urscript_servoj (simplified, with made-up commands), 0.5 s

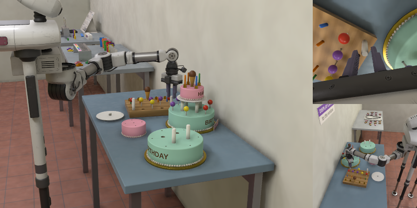R joints -54 99 87 75 82 95 125, 821 169 104, -1 -1 -100, 56 -83 0, 28. Torso joints 555. Base. Camera 147 -1759 709, 28 91 -30, 96 -29 0
servoj([-0.9479, 1.7250, 1.5237, 1.3102, 1.4247, 1.6617, 2.1791])
rq_move(190)
set_torso([0.555])
set_base([0.000, 0.000, 0.0000])

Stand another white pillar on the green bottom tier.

servoj([-0.9525, 1.7040, 1.5434, 1.3289, 1.4476, 1.6325, 2.1691])
set_base([0.000, 0.000, -0.0001])
